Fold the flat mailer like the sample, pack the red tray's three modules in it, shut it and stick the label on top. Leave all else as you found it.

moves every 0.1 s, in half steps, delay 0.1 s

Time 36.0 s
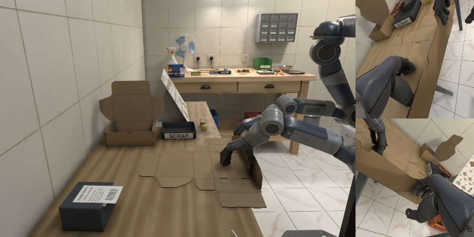C519 R572616503475597502403475508041t515518624i521574625m504575625r488575622l472578609e685589513 L556619457498600500569501428075t515498624i521408625m504409625r488408622l473408608e643595422

R470480465500500485500r500498500l500498500
R475484460500494485500t500507499i500497500m500498500
R484488459499486487500t501516497i500492499m500496499r500496500l500496500
R492492461499480489500t502527493i500486497m500492498 Lm501495501
R497498464500476494500t503528490i500484496m500490497r500496500l500495500
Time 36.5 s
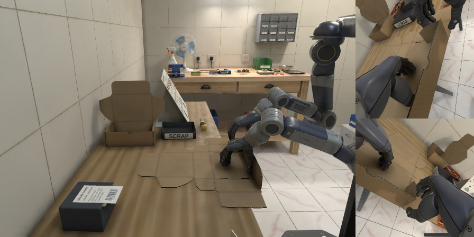C519 R566611494488599501401488503033t515525624i520571625m504573625r488573622l472576609e662596522 L556619457498600500570501428075t515498624i521408625m504409625r488408622l473408608e643595422

R498498467501472498500t505533485i500482494m500490497r500495500l500495500
R499498471500472500500t506529487i500488496
R500498475498478501500t505527488i500489497m500493499r500494500l500494500 Lm503495502
R504498476498482501500t505523490i500489497m500494500r500494500l500494500
R506498477t506524489i500486495m501494500r500494500l501493500
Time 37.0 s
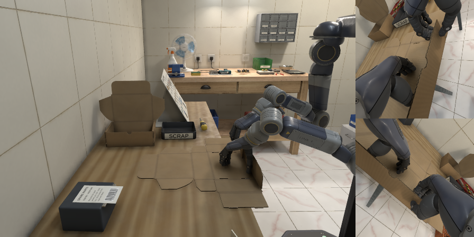C519 R567611487492600499402492482004t513540620i520558622m504561622r488566622l472569609e658597524 L556619457499600499569500428076t515498625i521408625m504406625r488408622l473408608e642595423

R509500475t506524489i499483494m501495500r500494500l501494500 Lm502498502
R508500477t506523489r500495500l500495500 Lm502499502
R507502481t506524489i499481493m500496499l500497500 Lt503498500
R506502485 Lt504496500m501501502
R507502487t506524489m500496498r500498500l500498500 Lt505495501
